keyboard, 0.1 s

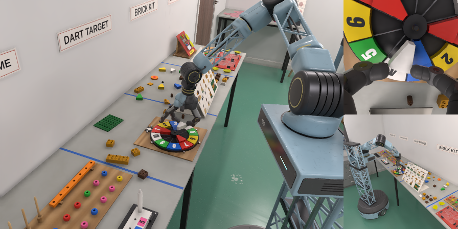R 104 775 1164, -5 100 2, -95 -5 32, 31, tips 0 -29 158, 30 105 171, 0 25 160, -30 105 171. Base. Camera 826, 3 53 85, 100 -6 0

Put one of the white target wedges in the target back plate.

> f2 x14
